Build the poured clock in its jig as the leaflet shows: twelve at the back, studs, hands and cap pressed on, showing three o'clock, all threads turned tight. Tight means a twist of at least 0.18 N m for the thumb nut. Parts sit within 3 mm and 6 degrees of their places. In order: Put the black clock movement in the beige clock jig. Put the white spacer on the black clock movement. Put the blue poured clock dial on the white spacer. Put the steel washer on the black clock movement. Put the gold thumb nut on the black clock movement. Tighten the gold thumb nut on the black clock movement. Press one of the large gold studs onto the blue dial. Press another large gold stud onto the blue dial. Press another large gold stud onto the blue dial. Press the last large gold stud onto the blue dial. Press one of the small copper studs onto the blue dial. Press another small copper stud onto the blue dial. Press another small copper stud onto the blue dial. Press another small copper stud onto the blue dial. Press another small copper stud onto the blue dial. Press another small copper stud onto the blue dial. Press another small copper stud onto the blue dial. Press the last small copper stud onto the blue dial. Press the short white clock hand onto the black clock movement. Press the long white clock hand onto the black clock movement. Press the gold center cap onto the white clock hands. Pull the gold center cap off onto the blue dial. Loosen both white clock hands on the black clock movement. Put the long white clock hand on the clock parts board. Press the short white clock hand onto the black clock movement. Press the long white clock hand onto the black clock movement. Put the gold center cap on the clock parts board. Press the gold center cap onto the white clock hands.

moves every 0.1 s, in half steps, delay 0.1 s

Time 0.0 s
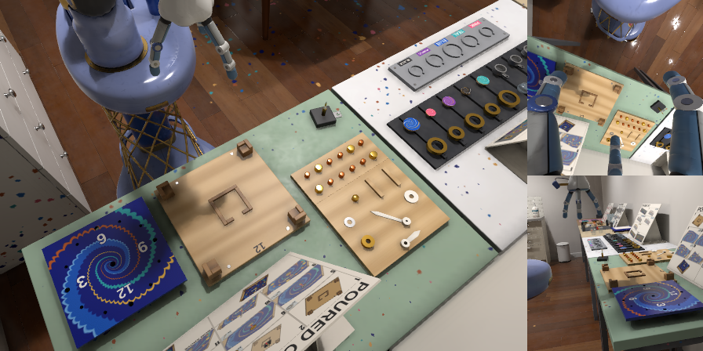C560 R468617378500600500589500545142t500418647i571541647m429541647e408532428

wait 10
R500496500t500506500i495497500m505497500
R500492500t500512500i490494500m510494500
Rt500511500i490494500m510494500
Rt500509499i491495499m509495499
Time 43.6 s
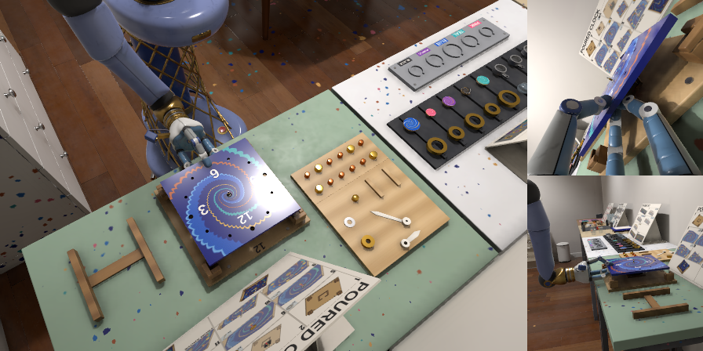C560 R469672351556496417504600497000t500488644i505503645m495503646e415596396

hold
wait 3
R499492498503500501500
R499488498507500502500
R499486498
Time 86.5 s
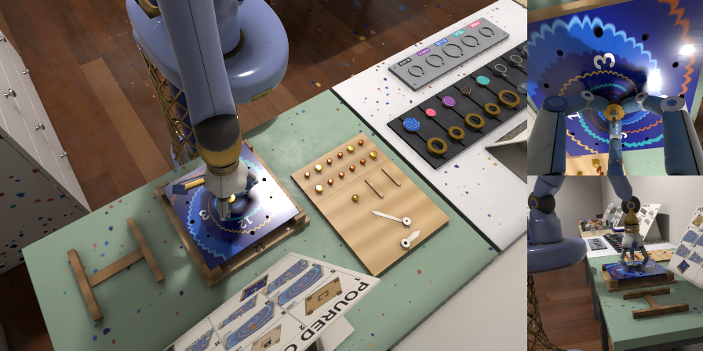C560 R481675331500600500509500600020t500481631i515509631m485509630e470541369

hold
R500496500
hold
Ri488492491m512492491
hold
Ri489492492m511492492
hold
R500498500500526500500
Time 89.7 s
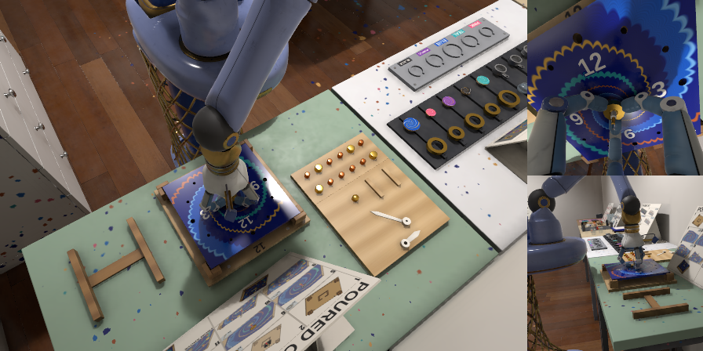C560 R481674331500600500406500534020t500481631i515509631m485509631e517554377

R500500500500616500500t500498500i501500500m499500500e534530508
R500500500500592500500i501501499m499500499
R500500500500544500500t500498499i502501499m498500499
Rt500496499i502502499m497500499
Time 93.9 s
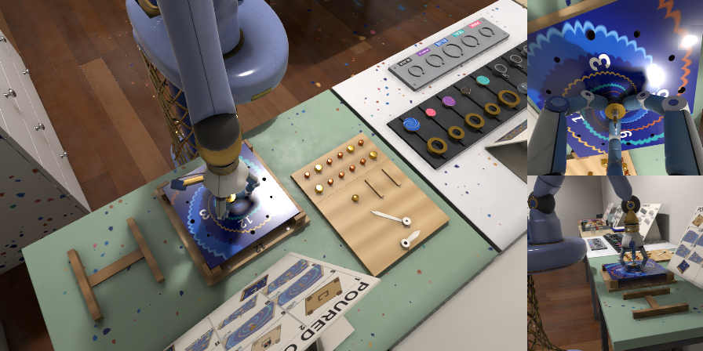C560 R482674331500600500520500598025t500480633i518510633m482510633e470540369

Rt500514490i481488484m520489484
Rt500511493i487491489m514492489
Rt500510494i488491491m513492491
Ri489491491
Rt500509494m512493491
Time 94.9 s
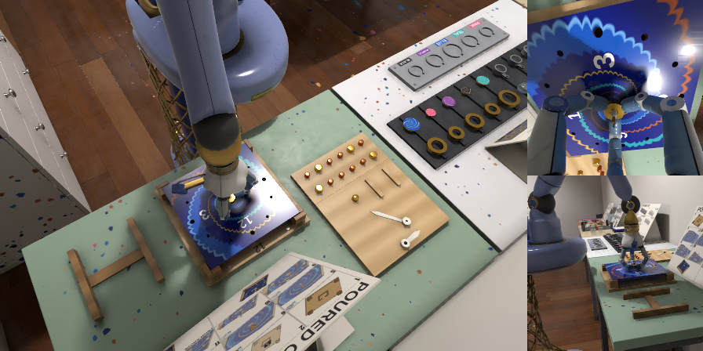C560 R481674331500600500510500600020t500481632i515509631m484509631e470540369

R500498500500600500500
R500498500500616500500i489492492m511492492
R500498500500616500500t500511493i487491490m513491490
R500498500500618500500t500512492i485490488m514489488
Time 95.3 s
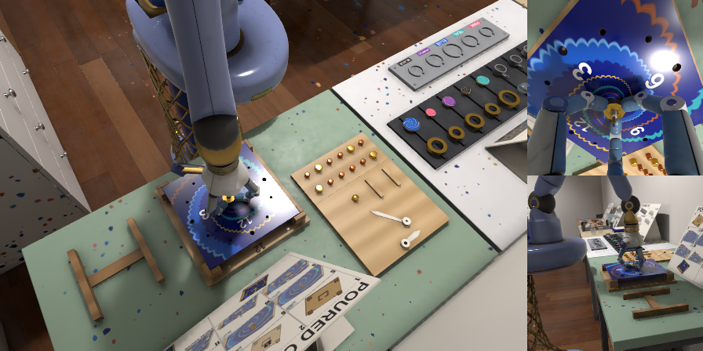C560 R481674331500600500564500577020t500481631i516508631m485509631e475540370

R500498500502618499500t500513491m515489487e544502507
R500498500502618499500t500513492m515489488
R500498500500618500500m514489488
R498498501500616500500
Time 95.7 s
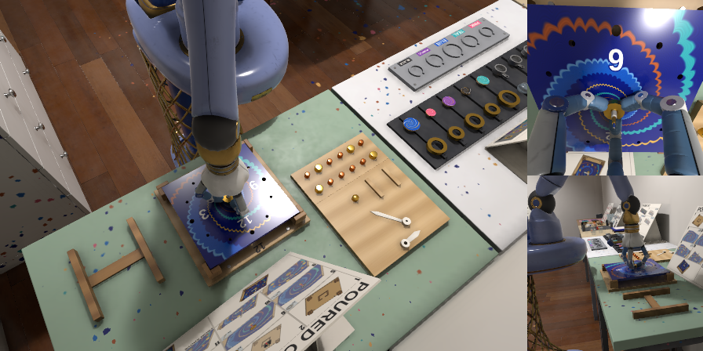C560 R482674331501600500600499510020t500481631i516508631m485509631e484541371

R498498501502616499500
R500498500502616499500
R501498502502620499500
R501498502500618500500e547512508
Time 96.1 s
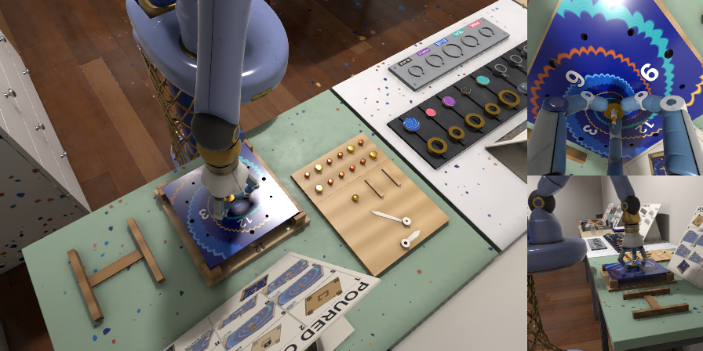C560 R481674331500600500570500428020t500481631i516508631m485509631e491542372

R498498501500616500500m513489489
R500498500500616500500
R501498502502618499500
R501498502502620499500
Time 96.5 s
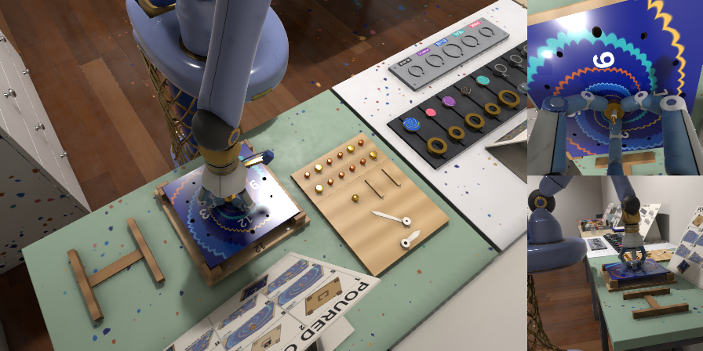C560 R481674331501600500477500403020t500481632i516508631m485509631e501545374

R500498500501618502500e547522510
R500498500501616502500t500512492i486490489m512488490
R501498502500616500500
R501498502500618500500e539524511
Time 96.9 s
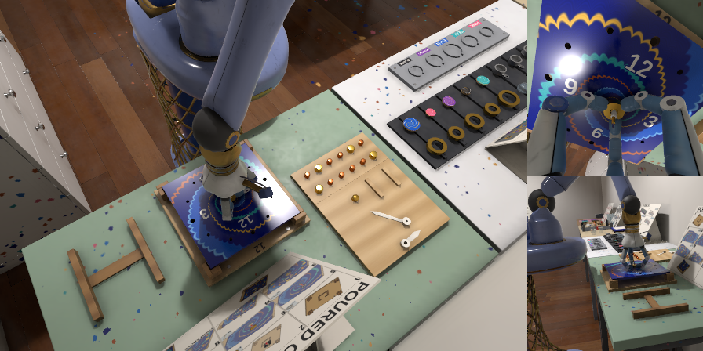C560 R481674331500600500409500458020t500481632i516508631m485509631e510549375

R500498500500618500500t500510494i489492492m510492493
R500498500500616500500t500503498i496497498m504497498
R500498500500616500500t500499500i500500501m500500499e536528507
R500498500500618500500t500499500i501501500m499500500
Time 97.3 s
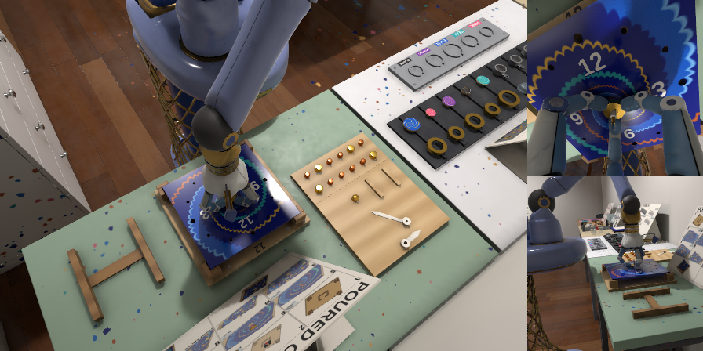C560 R481674331501600500410501544021t500480632i516508631m485509632e518555377

R500498500502610499500t500499499i501501499m499500499
R500500500502568499500t500498500i501501499m499500499
R500500500501524502500t500496499i503502499m497501499
Rm497501499
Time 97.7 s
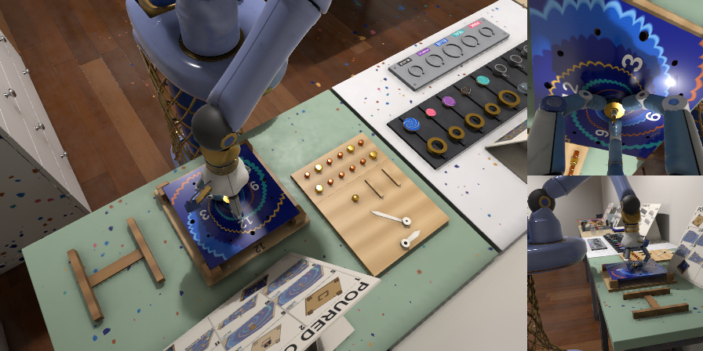C560 R482674331501600500463500593025t500478632i518509632m483510632e523559378

R500500500500500500500t500498500
R500500500500492500500i502501501m498501501
R498500501500450500500t500500501i501501501e491492499
R498500501500406500500i501501501
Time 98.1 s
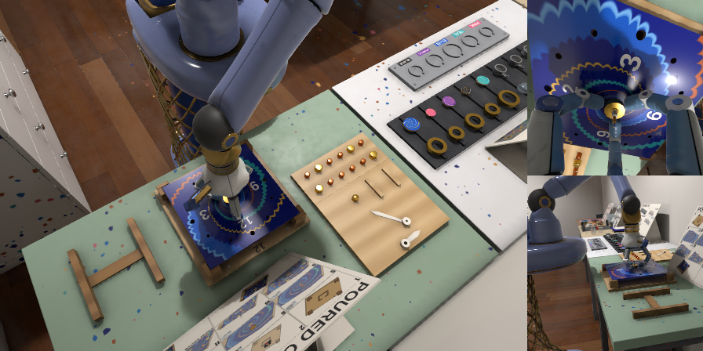C560 R482674331500600500463500593032t500475632i520511631m480511631e523559378

R500500500500386500500i501501501
R500498500500380500500e469474495
R500498500498382501500
R500500500500382500500
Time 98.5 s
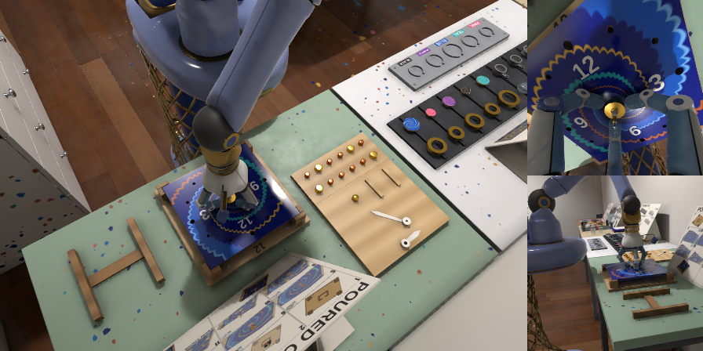C560 R481674331500600500408500538033t500475632i521512632m479512632e518555377

R500500500500382500500e463476491
R500498500499384498500
R500498500500382500500
R498500501500384500500e464482493
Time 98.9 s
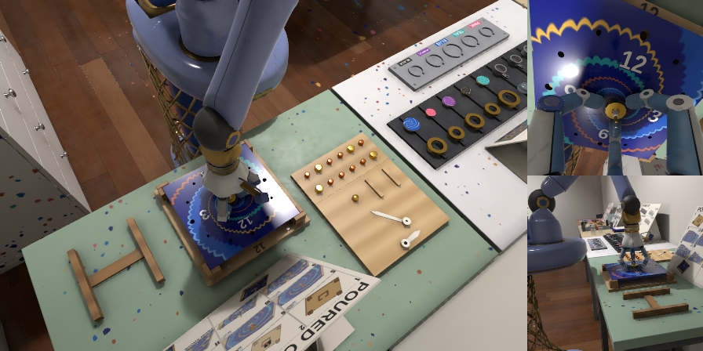C560 R482674331500600500412500452033t500475632i521512633m479512632e509549376

R500500500500384500500
R500500500500382500500
R500498500500380500500
R500498500500384500500
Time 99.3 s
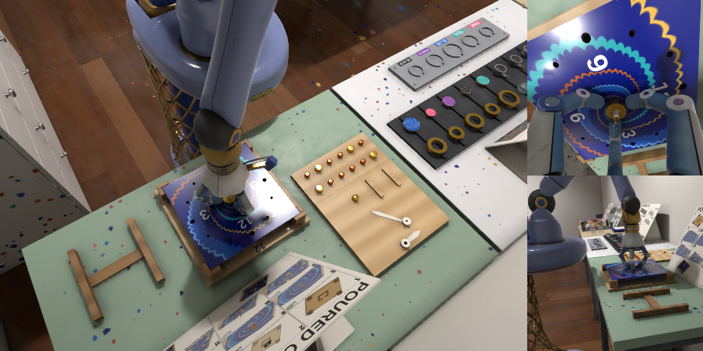C560 R481674331500600500483500401033t500475632i521512633m479512632e501545374

R500500500500384500500
R500500500500382500500e462490493
R498500501500384500500
R500500500500382500500
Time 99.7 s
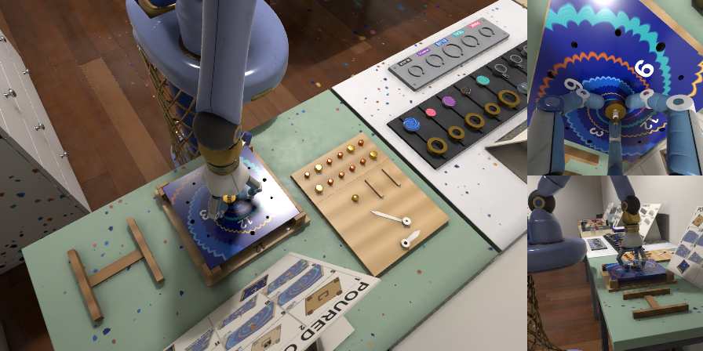C560 R482674331500600500566500425033t500475632i521512633m479512632e492542372

R500498500500384500500
R500498500500382500500e465496494
R500500500500382500500
R500500500500384500500t500503500i498499500m502499500
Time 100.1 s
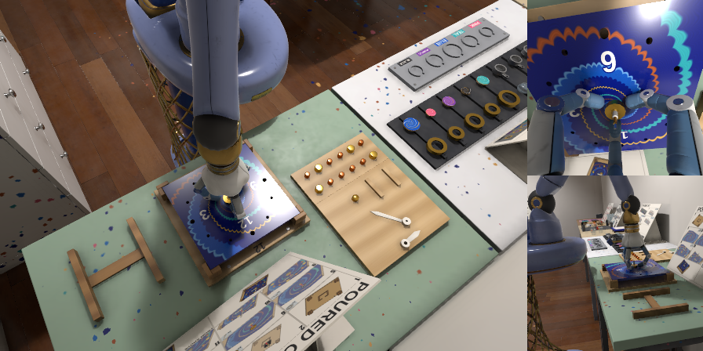C560 R481674331500600500600500506033t500475632i521512633m479512632e483540371

R498500501500384500500t500505500i496498500m504498500
R500500500500384500500t500505500i496498500
R500500500499384498500t500504500i496498500m504498500e467500496
R500500500499390498500t500499500i498499500m502499500
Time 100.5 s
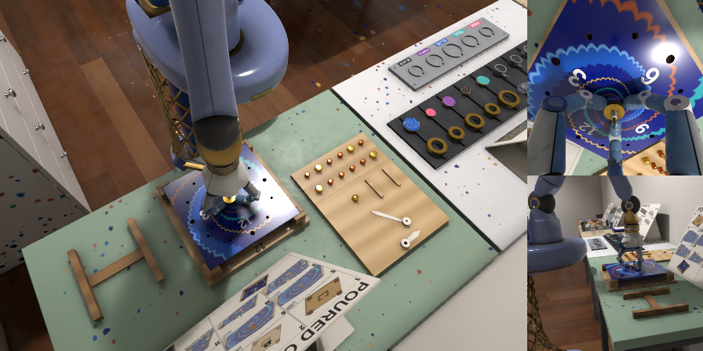C560 R481674331500600500567500574028t500478632i519511633m481511632e475540370

R501500502500432500500t500505497i492495495m508495495e472502498
R500498500500478500500t500511492i483490487m517491487
Rt500514491i481489484m519489485
R500498500t500511493i486491489m514492490
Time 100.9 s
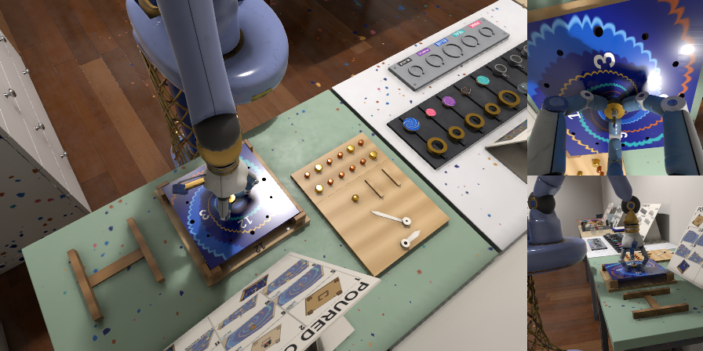C560 R481675331500600500509500600021t500480632i515509632m484509631e470541369

Rt500510494i488491490m513493491
R500498500500508500500i488492491m512493491
R500498500500550500500m512493492
R500498500500594500500
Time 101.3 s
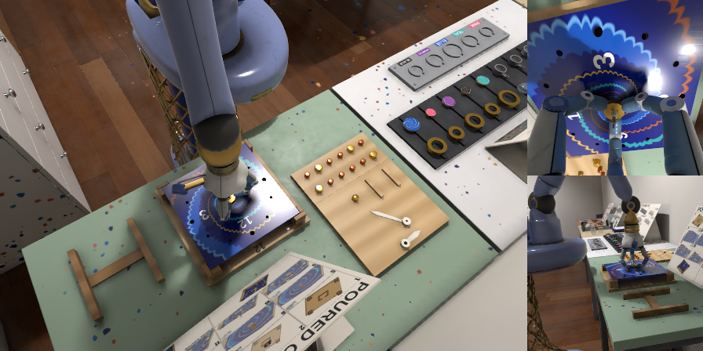C560 R482675331500600500512500599020t500481631i515509631m485509631e470541369

R500498500500614500500
R500498500500618500500t500511493i486491489m514491490
R498498501500620500500t500513492i485490488m515490488
R498498501502618499500t500513491i484489487m516489487e542500506
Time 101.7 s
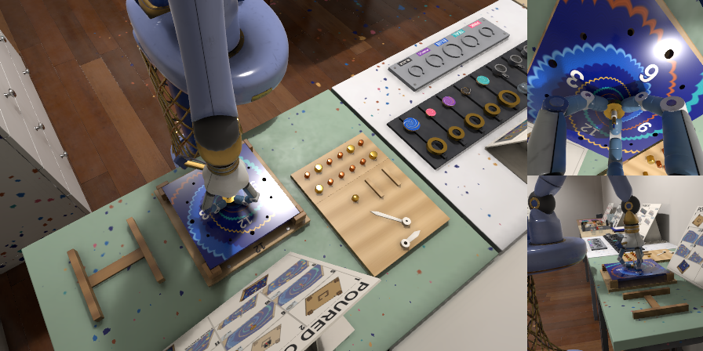C560 R482675331500600500571500570020t500481631i515509631m485509631e477540370

R498498501502616499500m515489487
R500498500502616499500t500512492m515489488
R500498500500616500500
R501498502500616500500i485490488m514490489
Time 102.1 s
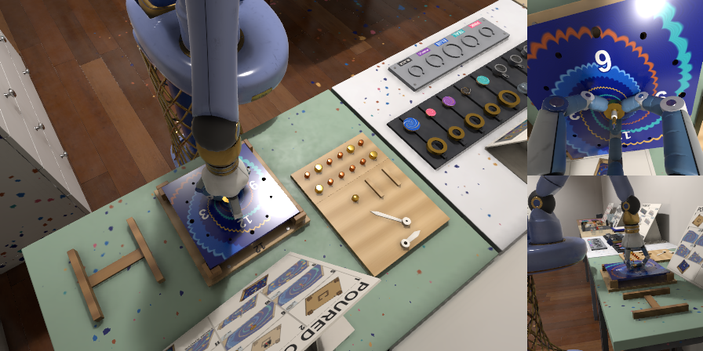C560 R481675331501600500597499476020t500481631i515509631m485509631e485541371

R501498502502618499500
R499498503502618499500
R498498501500618500500e549512508
R501498502500618500500
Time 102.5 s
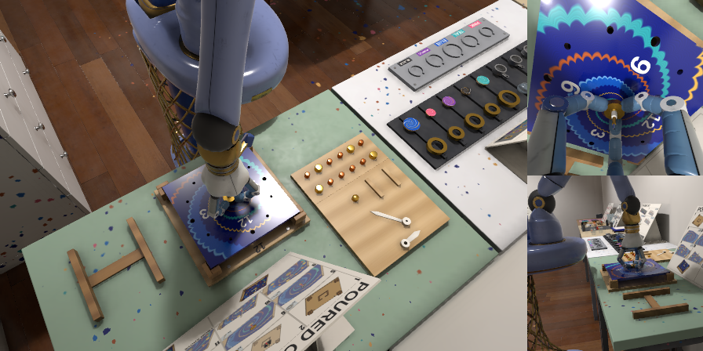C560 R481675331501600500542500409020t500481631i515509631m485509631e493542372

R501498502500616500500
R501498502502616499500
R501498502502618499500
R500498500500618500500
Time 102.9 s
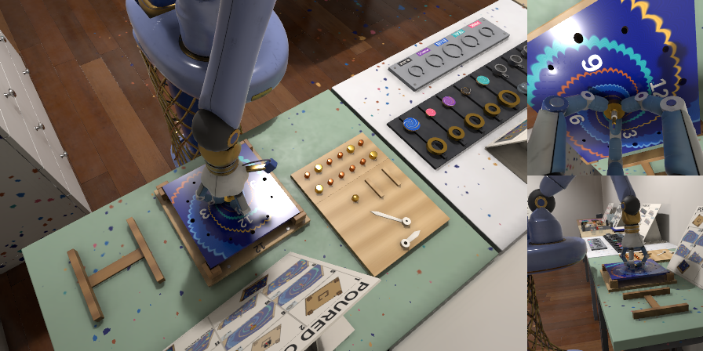C560 R481674331501600500456500410020t500481631i515509631m485509631e503546374

R500498500500618500500e545524511
R501498502500618500500m513489489
R501498502501618502500
R500500500500618500500
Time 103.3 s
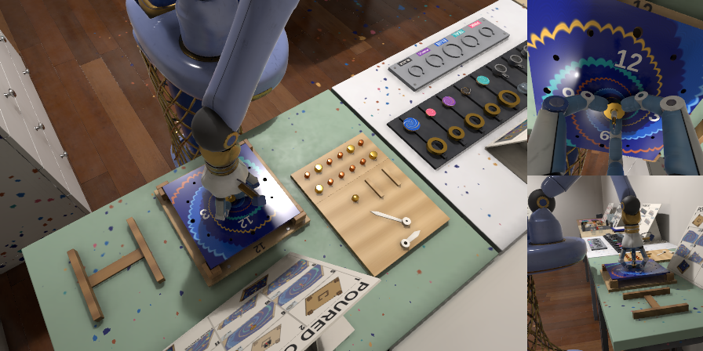C560 R481674331501600500405501468020t500481631i515509631m486509631e512551376

R500500500500618500500t500511493i486492490m510489491
R500498500502618499500t500512492i485492489m511487490e536528507
R500498500502618499500i483493488m511486489
R500498500500610500500m511485489
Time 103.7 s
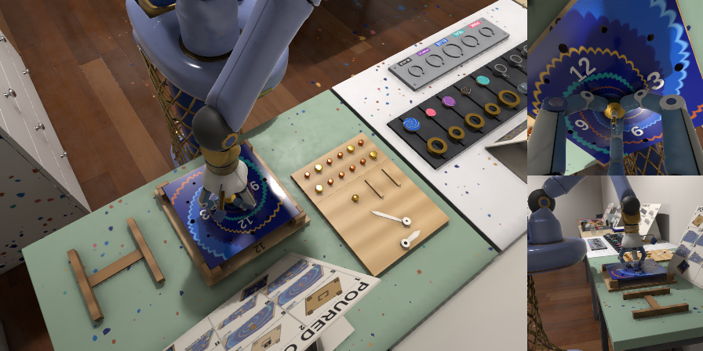C560 R481674331501600500422500563021t500481631i518506631m487511631e520556377

R500498500501570502500t500510493i481498489m510488491
R500498500501526502500t500507495i485503493m507487493
Rt500508495i483505492m507485492
R500500500500500500500t500509494i481504490m508483490
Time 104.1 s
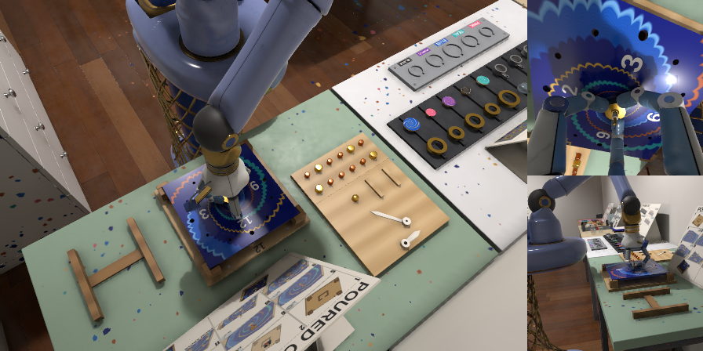C560 R481675331500600500464500593020t500482630i518501631m487512631e523560378

Ri481505490
Ri481505490m508482490
Ri480506490
hold
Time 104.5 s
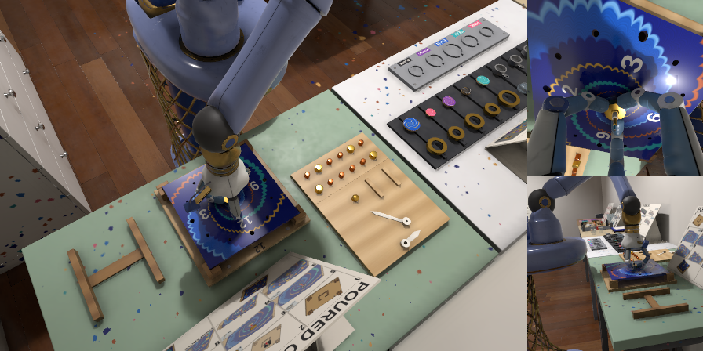C560 R481675331500600500464500593020t500482630i518502631m486512631e523560378

Rt500508495i483503491m510485491
Rt500504498i493499497m505494497
Rt500499500i500499500m501500500
Ri501500500m500501500
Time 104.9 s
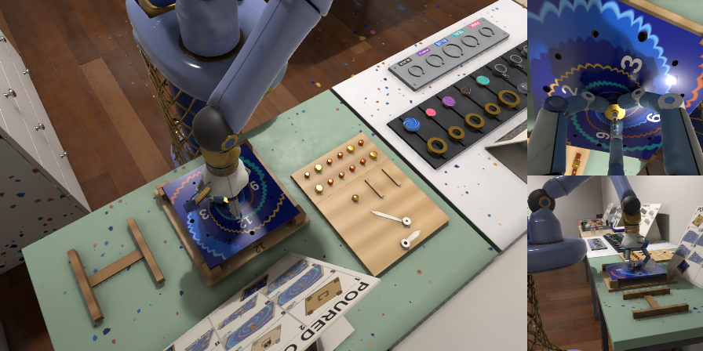C560 R481675331500600500464500593020t500482631i517503631m485511631e523560378

Rt500498500i501501500m498500500
Rt500498500i501502500m498500500
Rt500496500i502503500m496501500
Ri502503499
Rt500499500i502503499
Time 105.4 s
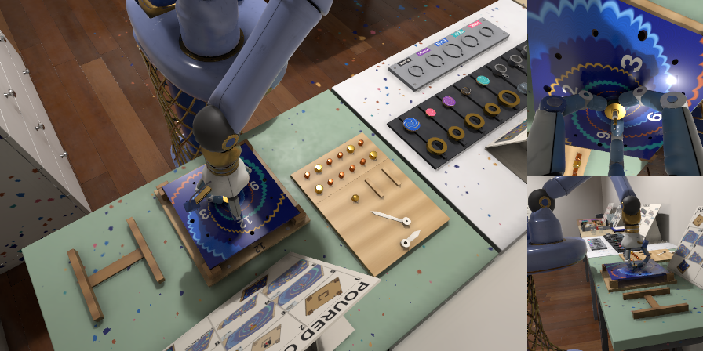C560 R481675331500600500464500593026t500479631i520503632m484513631e523560378

Ri501501500m499500500
Rt500500501i501504501m499499500
R500488500t500499501i500505502m498499501
R500472500t500498501i500506501m498499501
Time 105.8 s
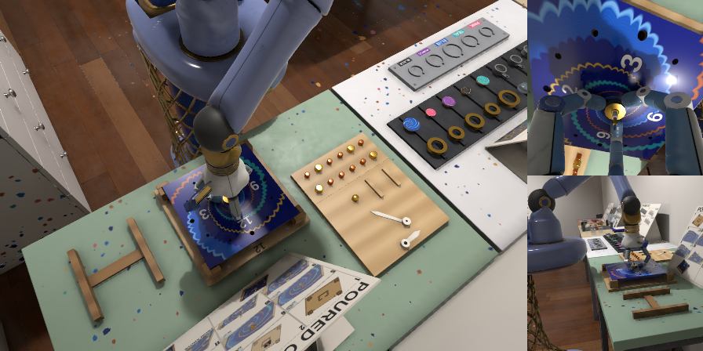C560 R481674331500600500464500593031t500477631i522507631m481513631e523560378

R500450500
R500434500m499500501
R498438501i500501500m499500500
R498454501m499500500
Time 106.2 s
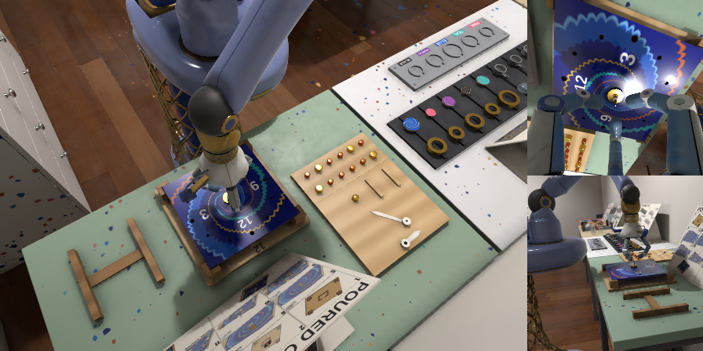C560 R482663331500600500464500593033t500475632i522512632m479513633e522554383

R500472500
hold
hold
hold
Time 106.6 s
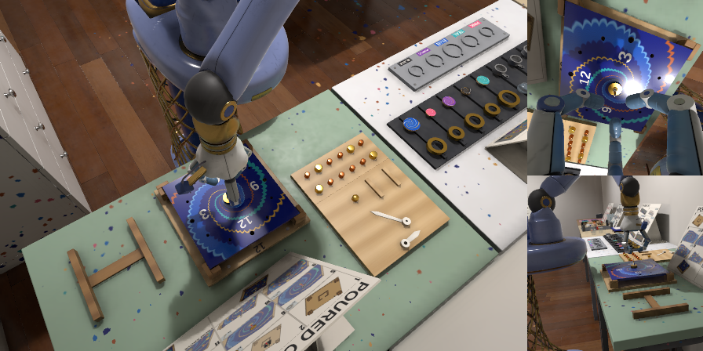C560 R481658331500600500465500593034t500475632i522512632m479513632e521550386

hold
hold
R500502500
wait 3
Rt500496504i503502504m497502504
Rt500484511i515510512m484509512
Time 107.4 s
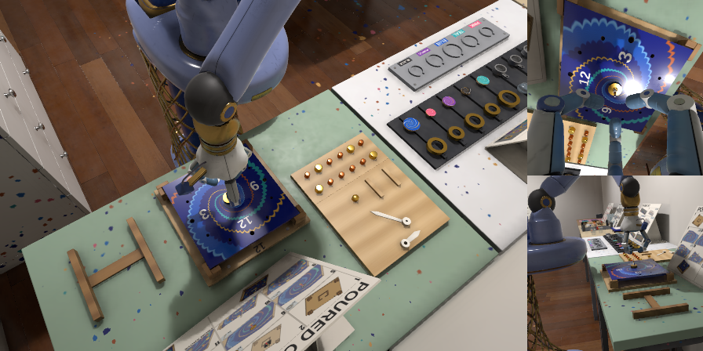C560 R481658331500600500465500593034t500475632i522512632m479513632e522550386

Rt500466516i533520516m466519516
Rt500453511i539523511m461522511
Ri534520503m466519503
Rt500475498i521512498m480512498
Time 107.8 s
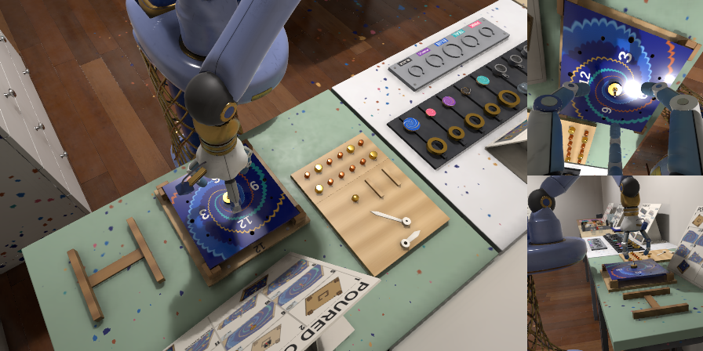C560 R481658331500600500465500593100t500443649i550529649m449529649e522550386

hold
hold
R504498501500498500500t500501499i500500499m499500499
R511496503500496500500t500510500i494497500m505497500
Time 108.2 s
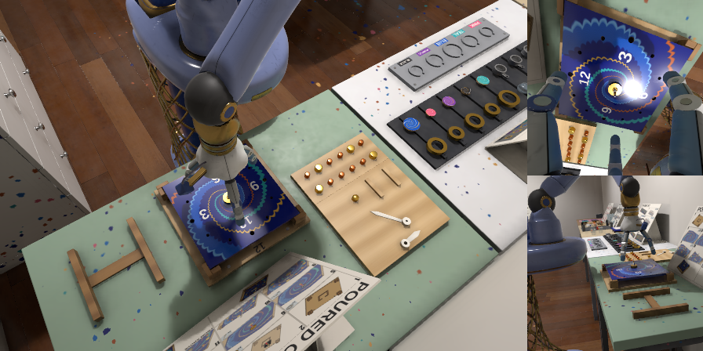C560 R481658331500600500465500593142t500418647i571541647m430541647e522550386

R516494503500494500500t500513500i490494500m510494500
R518496503500492500500t500512500i490494500m510494500
R522498503500490500500t500508499i491494499m509495499e511502513
R527498504500490500500t500505500i491495500m509495500
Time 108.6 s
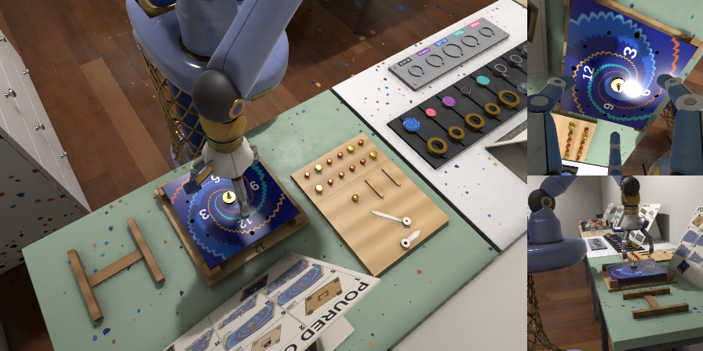C560 R484657332500600500460500592125t500431647i562536647m439535647e522550388

R529498505500488500500t500504500i490494500m509495500
R531498505500486500500t500504500i489494500m510494500
R531498505500488500500t500506500i490494500m509495500
R533500506500488500500t500507500i490494500m509494500
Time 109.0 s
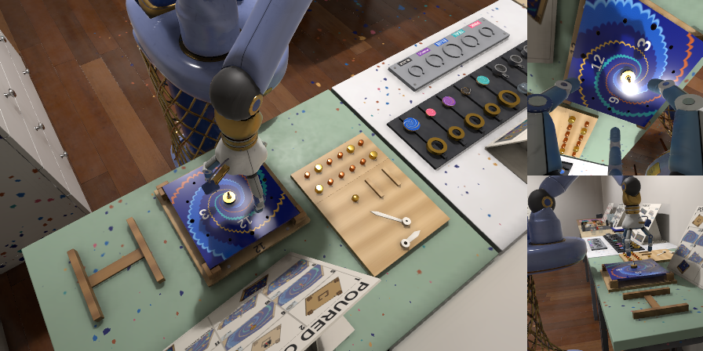C560 R490657333500600500453500588107t500436647i552530647m448530647e525549392

R533500506500486500500t500508500i490494500m510494500
R533500506500486500500t500509500i490494500m510494500
R532500507499486498500t500509500i490494500m510494500
R533498506499486498500t500508500i489494500m511494500
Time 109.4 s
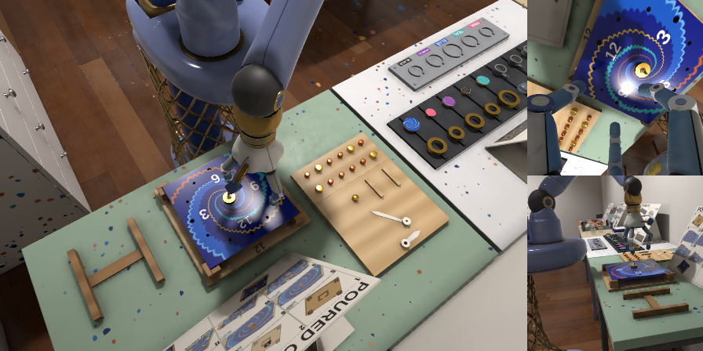C560 R498657334499600500444500583080t500446647i539522647m460523647e526549396

R533498506500488500500t500510500i489494500m511494500
R534500508500486500500t500512500i489494500m511494500
R533500506502486499500t500512500i489494500m511494500
R533500506502486499500t500512500i495497500m505497500
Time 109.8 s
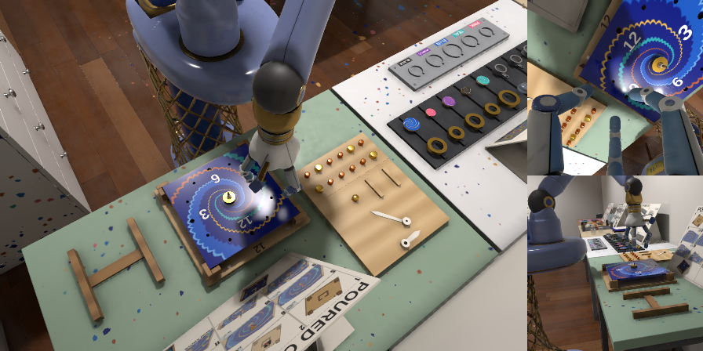C560 R505657335500600500435500576053t500458647i526515647m473516647e527548400

R533500506500486500500t500512500i495497500m506497500
R533502506499488498500t500512500
R533502506499488498500t500503499i494497498m506496498e511506513
R533502506500486500500t500511495i483490491m518490491
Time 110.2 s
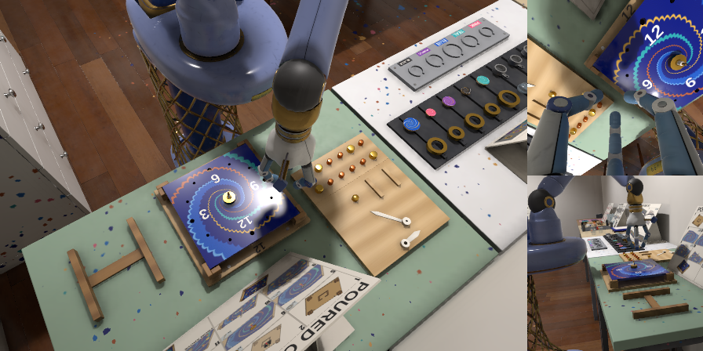C560 R513657337500600500428500569032t500473647i519511647m480512647e529548402

R533504506500486500500t500504500i499500500m501499500
R531506505500486500500t500509497i492495496m508495496
R531508505500486500500t500496503i509505504m492505504
R533510506500486500500t500498502
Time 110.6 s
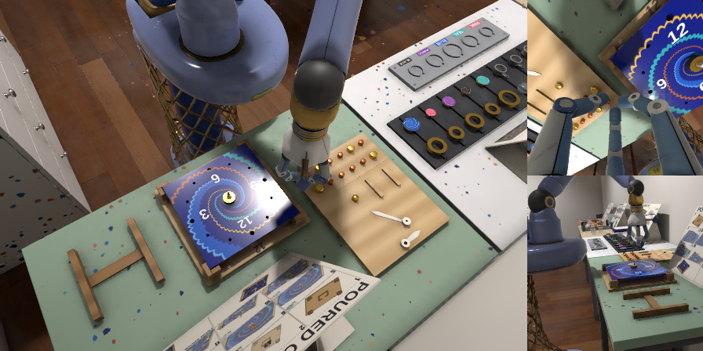C560 R519658338500600500422500562014t500481645i511507644m489507644e531550405

R533512506500486500500m493504503
R529514505499486498500
R527516504499488498500
R525518505500488500500
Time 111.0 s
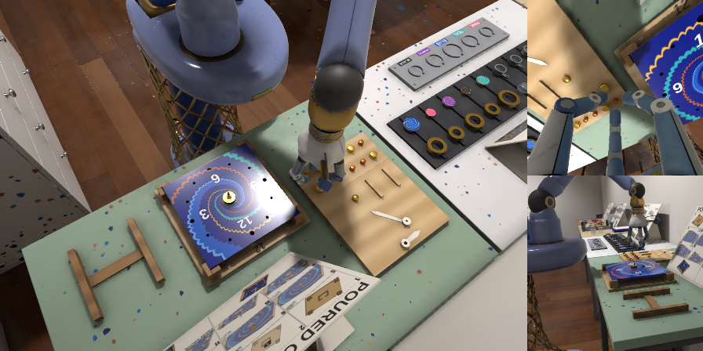C560 R527661339500600500415500552025t500479647i518510646m483510646e533552406

R520522504500488500500
R513522502499490498500
R507520502499490498500
R504518501500492500500
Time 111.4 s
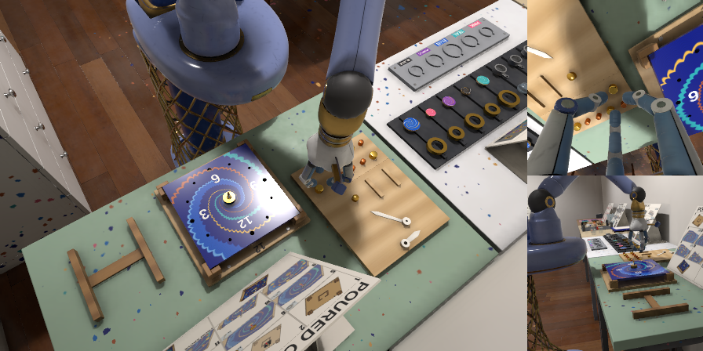C560 R531665340500600500411500546025t500479647i518510646m483510646e534554405

R504516501500494500500
R502512499500494500500
R500506500
hold
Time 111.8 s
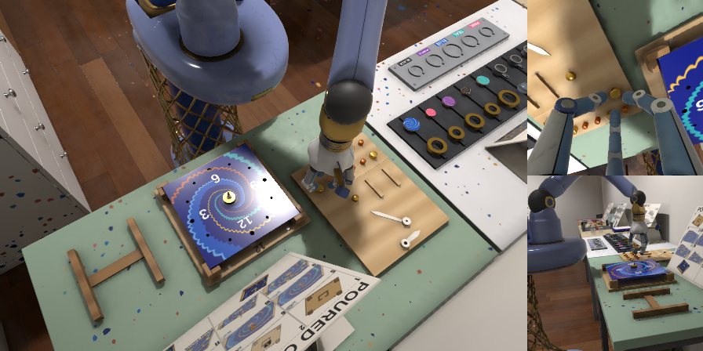C560 R532669340500600500408500540025t500479647i518511646m483510646e535556404

hold
hold
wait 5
R498518501
R498534501t500504499i498499500m502499500
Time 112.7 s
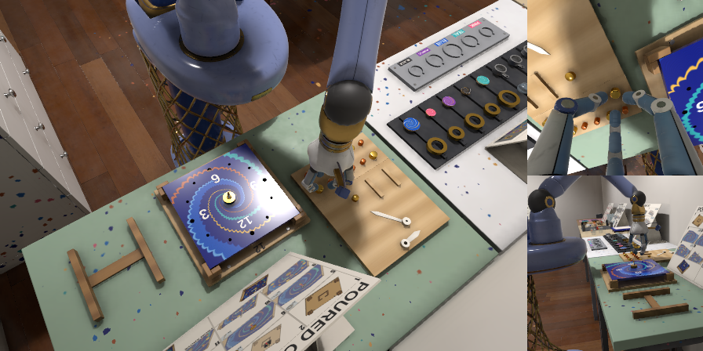C560 R532669340500600500408500539025t500479647i518511646m483510646e535556404

R498536501t500506499i496498500m504498500
R499532503t500505500
R498518501t500504500i496498500m504498500
R500506500t500499500i499499500m501499500
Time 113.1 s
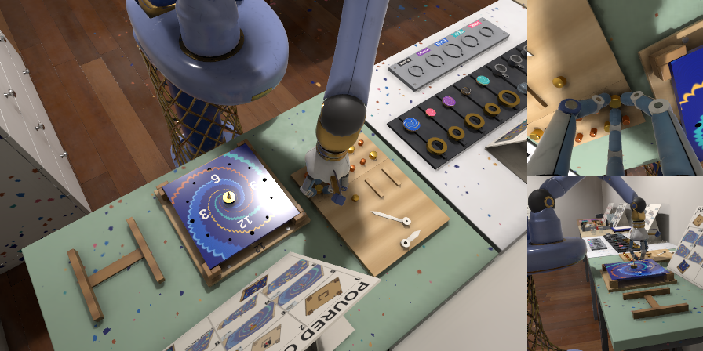C560 R532677340500600500408500539017t500484646i515509646m486509647e537559401

Rt500503498i496497498m505497497
Rt500504498i495497497m506496497
Rt500505498i494497497m506496497
Rm506496497
